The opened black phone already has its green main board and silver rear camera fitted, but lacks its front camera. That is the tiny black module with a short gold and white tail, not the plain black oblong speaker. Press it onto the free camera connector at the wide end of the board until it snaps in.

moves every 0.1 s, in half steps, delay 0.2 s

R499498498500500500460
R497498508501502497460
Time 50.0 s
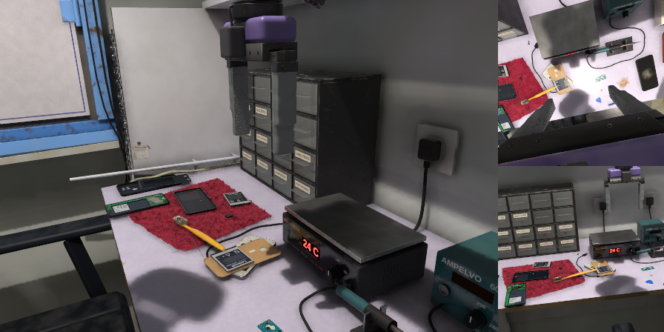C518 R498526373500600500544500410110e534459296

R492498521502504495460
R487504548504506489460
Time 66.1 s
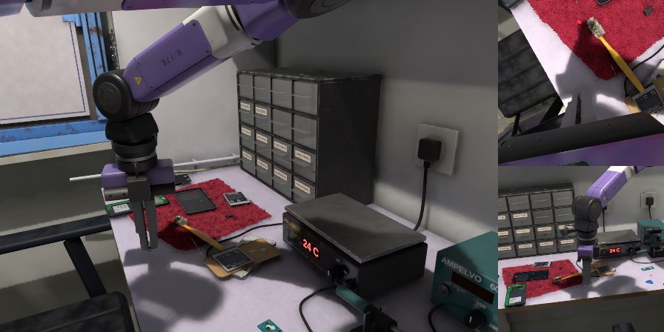C518 R448577398499600507598500518005e513472351

R491468588500554500500
R488472596500558500500
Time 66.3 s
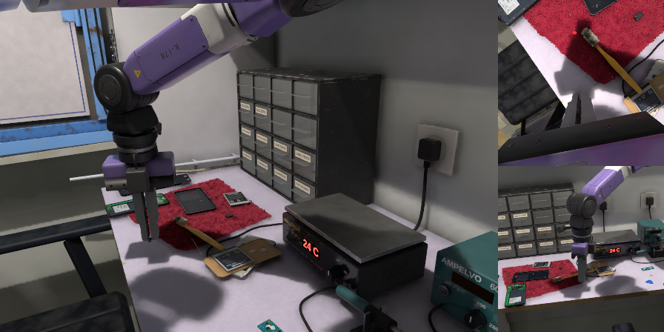C518 R447574405500600507600500502005e510472354

R489482598502560499500
R490490600502560499500
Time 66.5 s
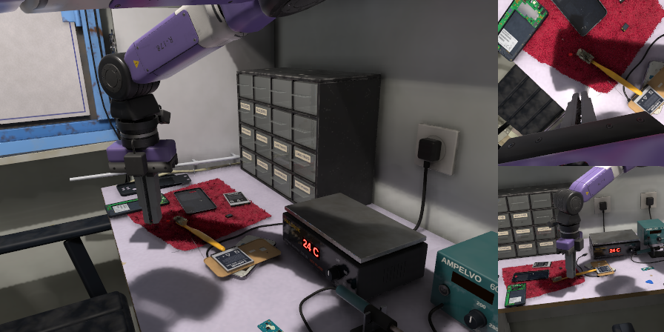C518 R446571416501600506598500480005e505472359

R490496600502558499500
R490502600504558498500
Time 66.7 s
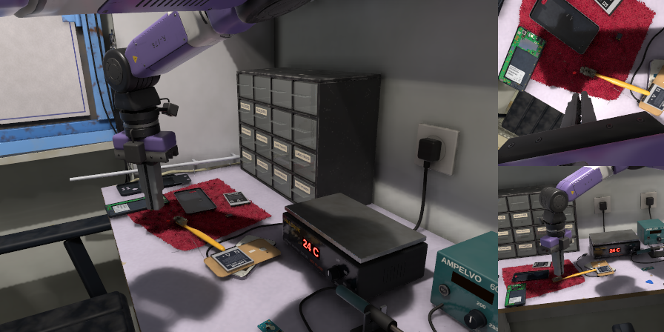C518 R445571427503600505591500458005e498474365

R491510599504558498500
R492516596504556498500
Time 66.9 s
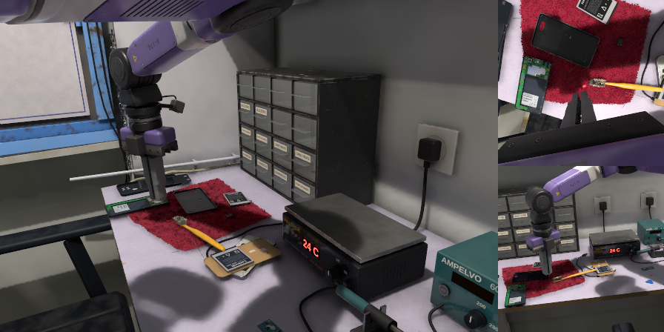C518 R444571439504600504579499438005e489477370

R491520588504548498500e412564535
R493526570504534498500e419562525
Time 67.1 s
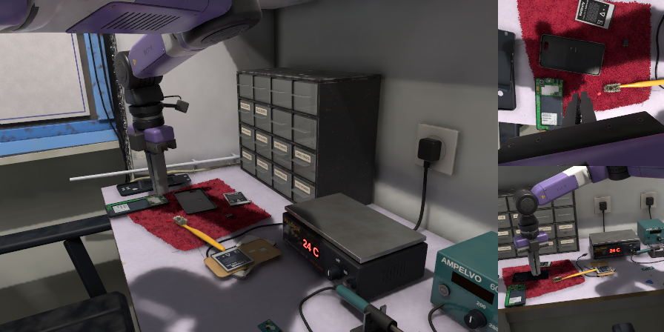C518 R443573450505600503563499423005e479482375

R498528547504520498500e432542519
R499518531504508498500
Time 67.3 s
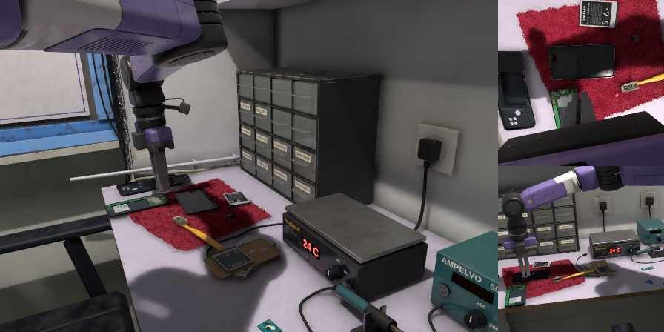C518 R442577458506600502551499414005e469489379

R499512516
hold
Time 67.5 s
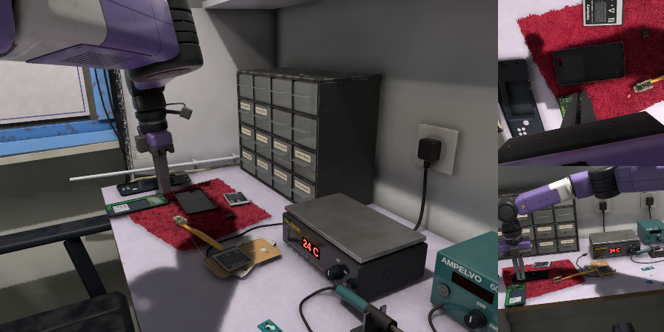C518 R442579461506600503548499412005e463492380

hold
hold
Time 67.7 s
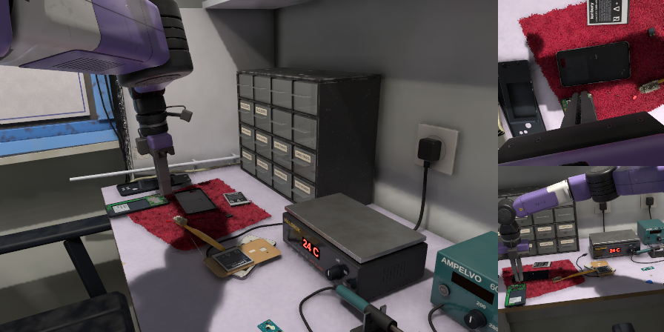C518 R442580462506600503548500412005e462493380

R503504496500500500507
R505512496
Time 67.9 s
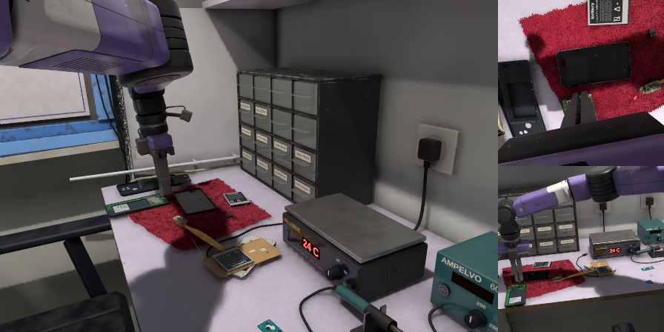C518 R442580462506600503548500412005e462493380

R503512496500498500500
R500506500
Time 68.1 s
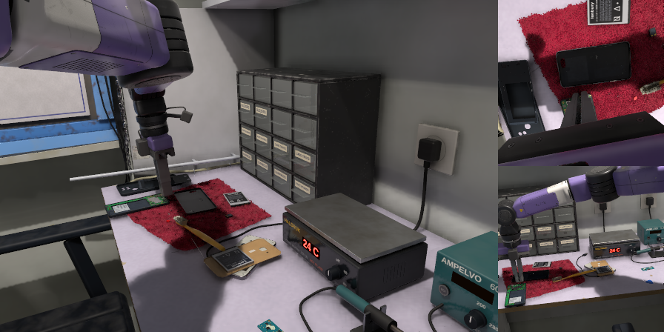C518 R442582462506600503548500412005e462494380

R500504500
R499504498
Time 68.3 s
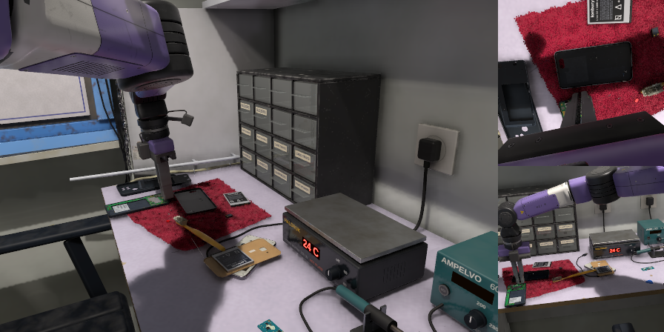C518 R442583462506600503549500413005e462494380

hold
hold
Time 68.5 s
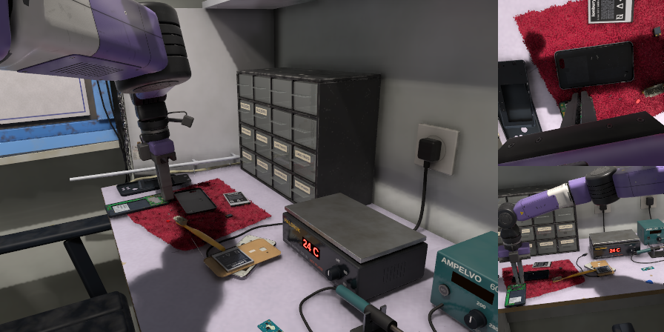C518 R442584462506600503549500413005e461495380

hold
hold
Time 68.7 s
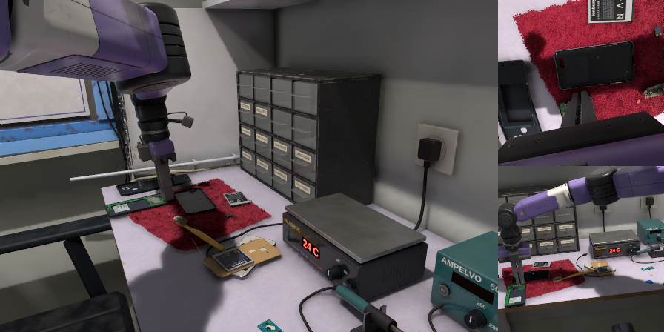C518 R442584462506600503549500413005e461495380

R499496498
R499494498
hold
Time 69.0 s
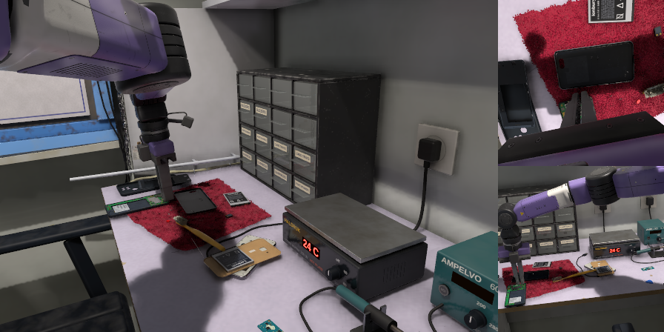C518 R442584462506600503549500413005e461495380

hold
hold
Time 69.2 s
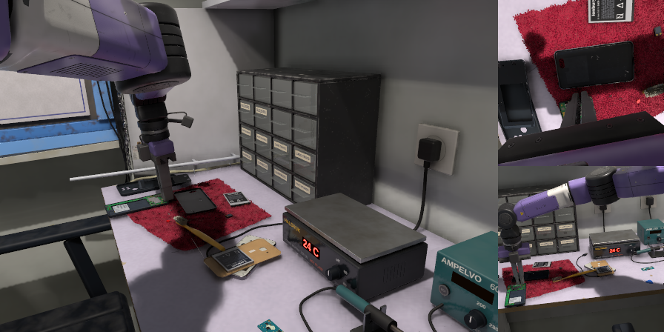C518 R442583462506600503549500413005e461495380

R501496497500500500510
R501496497500500500507
hold
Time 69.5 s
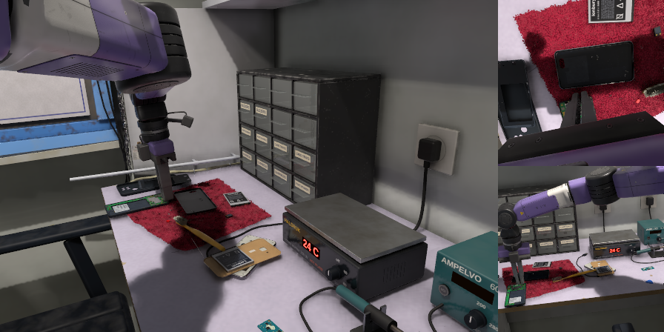C518 R442583462506600503549499413005e461495380

hold
R502494499
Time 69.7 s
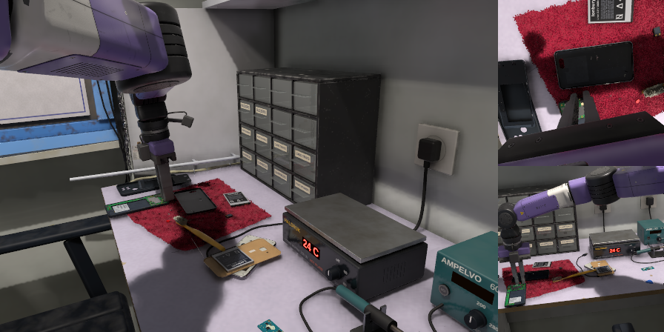C518 R442583462506600503549499413012e461495380

R503490501
R502490499
hold
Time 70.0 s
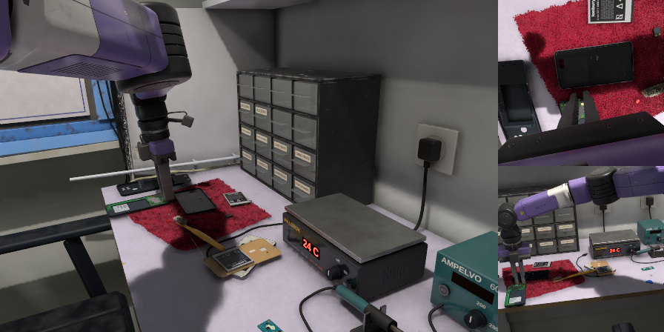C518 R442583462506600503549499413012e461494380

hold
hold
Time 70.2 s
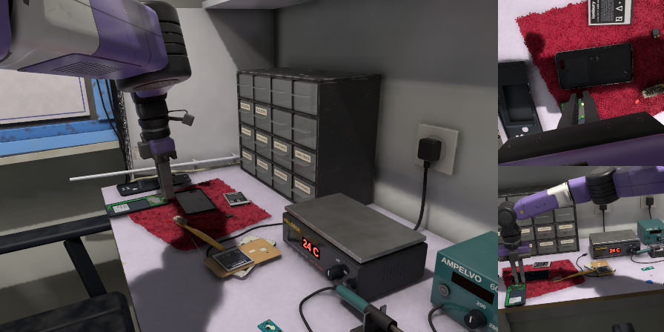C518 R443582462506600503549499413012e462494380

R502496499500500500497
hold
R499498498
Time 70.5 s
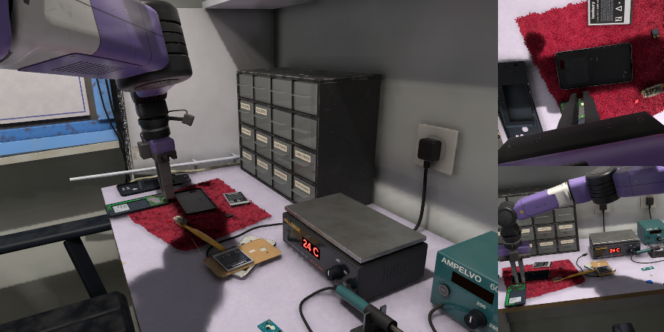C518 R443582462506600503549499413012e461494380

R499498498500500500497
R499496498
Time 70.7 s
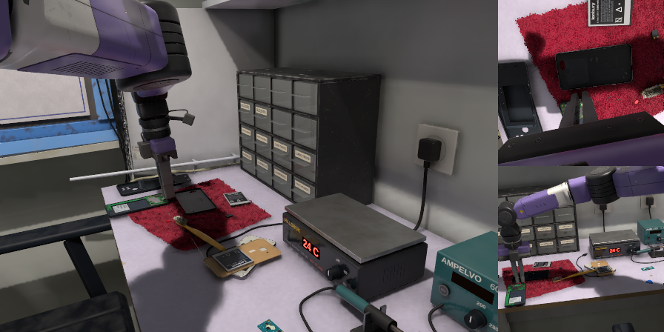C518 R443582462506600503549499413009e461494380

hold
R499498498
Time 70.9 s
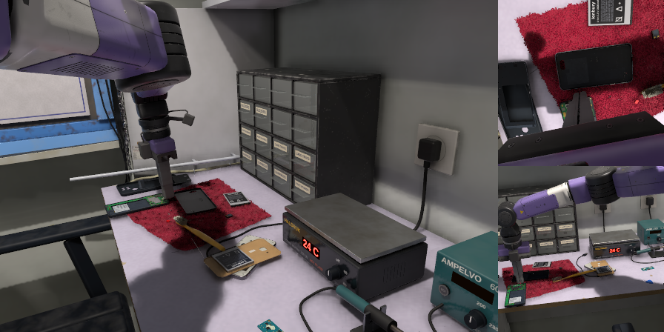C518 R443582462506600503549499413001e461494380

R499502498
R499504498
R501504497
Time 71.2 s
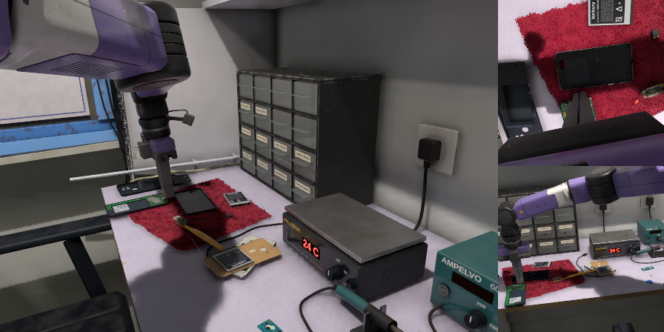C518 R443583462506600503549499413001e461495380

R501506497
R501510497
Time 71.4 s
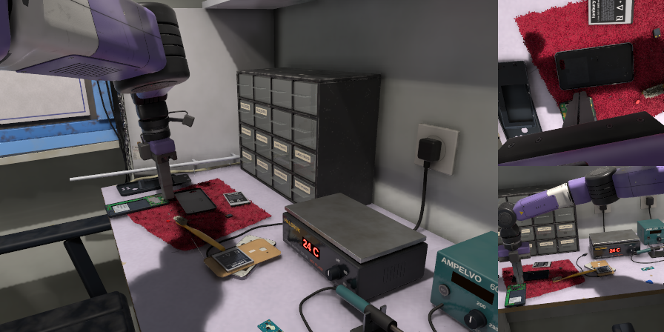C518 R443583462506600503549499413001e461495380

R501512497
hold
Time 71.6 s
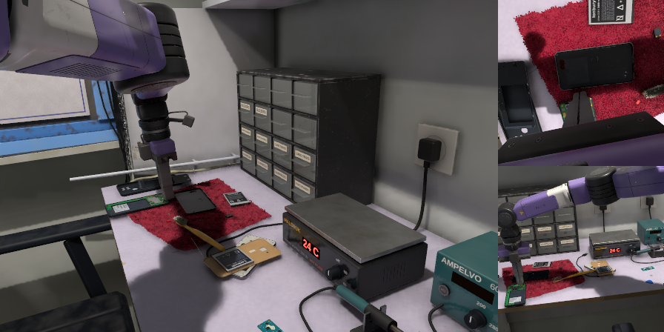C518 R443583462506600503549499413001e460495380

R501506497
R501500497
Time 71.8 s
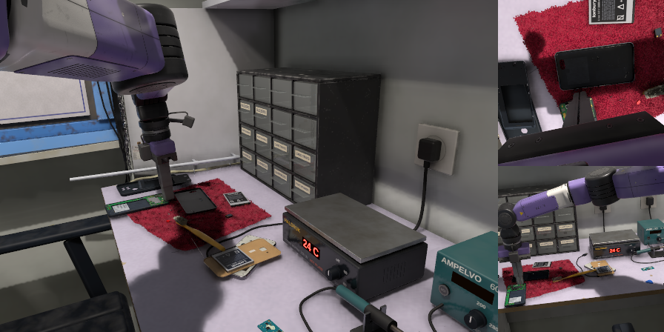C518 R443583462506600503549499413001e460495380

R501498497
R501498497
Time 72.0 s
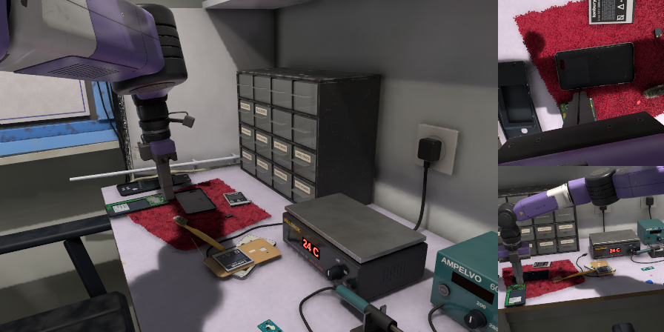C518 R443583462506600503549499413001e460495380

hold
hold
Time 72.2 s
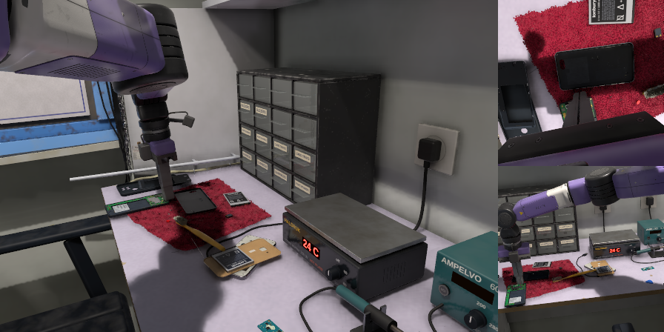C518 R443583462506600503549499413001e460495380

R501490497502502499521
R501478497
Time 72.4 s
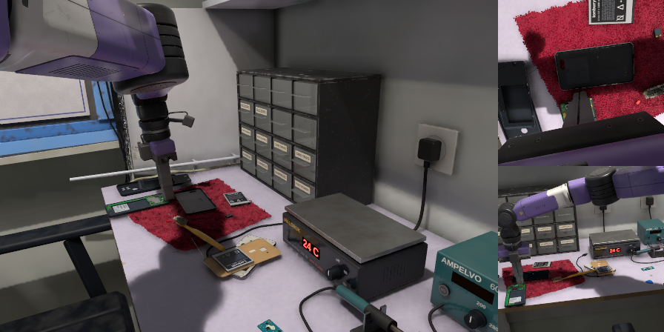C518 R443583462506600503549499413001e460495380

R498460496
R496444497e518482496
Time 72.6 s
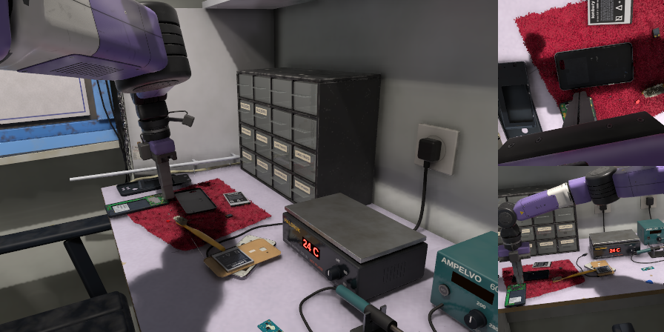C518 R443582462507600503548500412021e462494380

R498438496e518490496
R496442495e512496497
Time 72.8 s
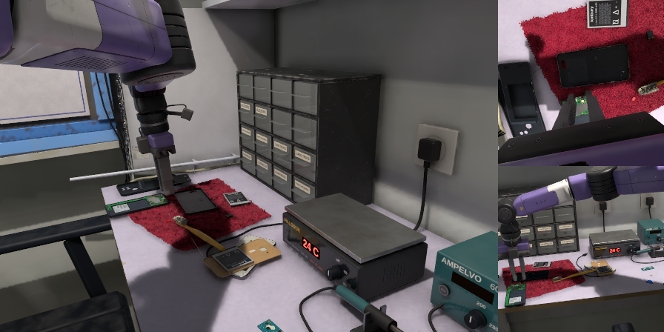C518 R442576462507600504548500412022e464491380

R496456495e504496500
R498472496e502498499
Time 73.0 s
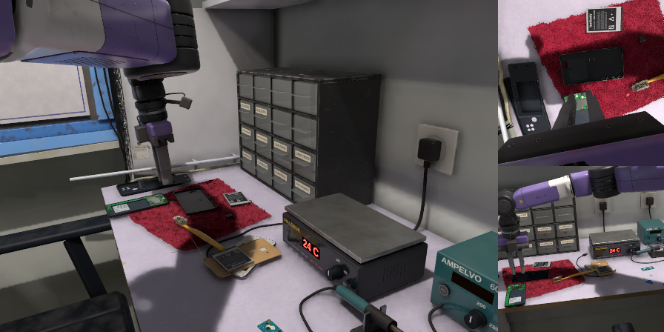C518 R442569462507600504548500412022e466491380

R498486496
hold
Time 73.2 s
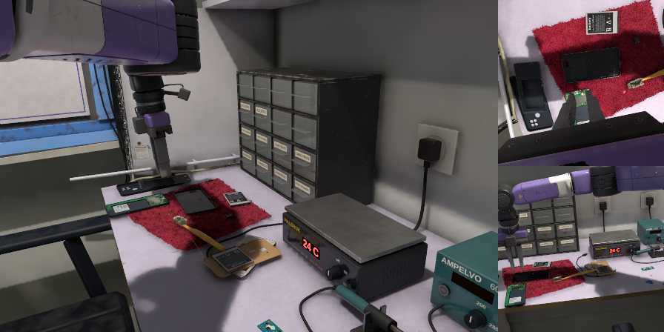C518 R442566462507600503548500412022e467490379

hold
hold
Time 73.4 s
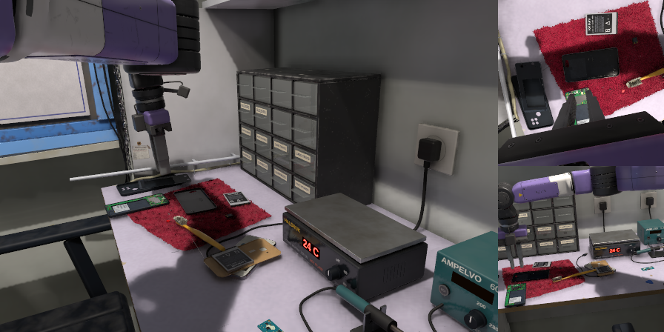C518 R442566462507600503548500412022e467490379

hold
R501496497
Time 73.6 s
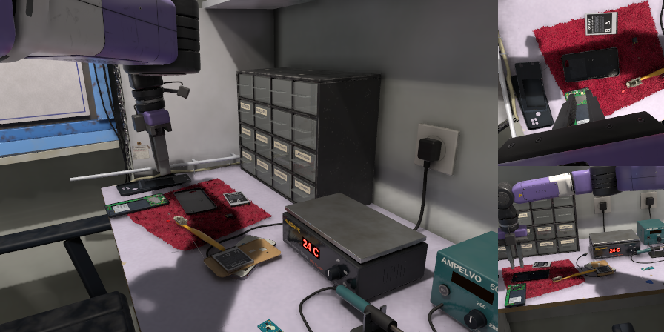C518 R442566462507600503548500412022e466490379

hold
hold
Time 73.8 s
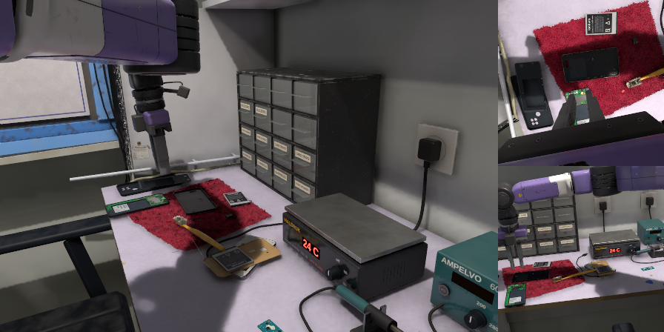C518 R442566462507600503548500412022e467490379

hold
hold
